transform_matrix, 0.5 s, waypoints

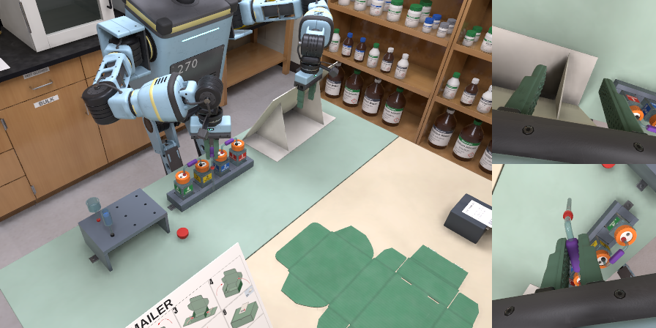R 517 -296 277, 1 -1 -100, -65 -76 0, 12. L 503 159 261, 0 0 -100, 12 -99 0, 62. Base. Camera 1244 -887 1044, -53 54 -65, 70 71 2
right matrix: 0.756 -0.655 0.007 0.517 -0.655 -0.756 -0.011 -0.296 0.012 0.004 -1.000 0.277; gripper: 0.012
left matrix: 0.993 0.121 0.004 0.503 0.121 -0.993 -0.002 0.159 0.003 0.002 -1.000 0.261; gripper: 0.062
base: 0.000 0.000 0.000

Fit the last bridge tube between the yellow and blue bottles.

right matrix: 0.174 -0.985 -0.002 0.415 -0.985 -0.174 -0.003 -0.214 0.003 0.003 -1.000 0.285; gripper: 0.000
left matrix: 0.993 0.121 0.004 0.503 0.121 -0.993 -0.002 0.159 0.004 0.003 -1.000 0.262
